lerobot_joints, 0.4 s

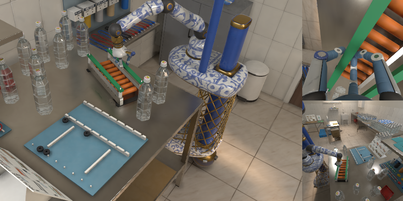R joints -55 49 13 66 -10 78 -1, 315 471 109, -9 -18 -98, 35 91 -20, 18, tips 0 -29 147, 8 8 142, -7 8 141. Torso joints 577. Base. Camera -641 1681 1200, 39 -64 -66, -81 -58 9
{"j1.pos": -54.5, "j2.pos": 48.9, "j3.pos": 13.3, "j4.pos": 65.8, "j5.pos": -9.8, "j6.pos": 77.9, "j7.pos": -1.4, "grip.pos": 13, "thumb_x.pos": 0.0, "thumb_y.pos": -28.7, "thumb_z.pos": 147.1, "index_x.pos": 8.2, "index_y.pos": 7.6, "index_z.pos": 141.5, "middle_x.pos": -7.1, "middle_y.pos": 8.0, "middle_z.pos": 141.5, "t1.pos": 576.9, "forward.pos": 0.0, "left.pos": 0.0, "turn_left.pos": 0.0}

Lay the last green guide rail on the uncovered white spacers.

{"j1.pos": -54.5, "j2.pos": 47.8, "j3.pos": 13.4, "j4.pos": 65.2, "j5.pos": -9.7, "j6.pos": 79.5, "j7.pos": -1.5, "grip.pos": 30, "thumb_x.pos": 0.0, "thumb_y.pos": -37.5, "thumb_z.pos": 146.3, "index_x.pos": 25.1, "index_y.pos": 15.6, "index_z.pos": 144.9, "middle_x.pos": -25.2, "middle_y.pos": 15.9, "middle_z.pos": 145.1, "t1.pos": 576.9, "forward.pos": 0.0, "left.pos": 0.0, "turn_left.pos": 0.0}
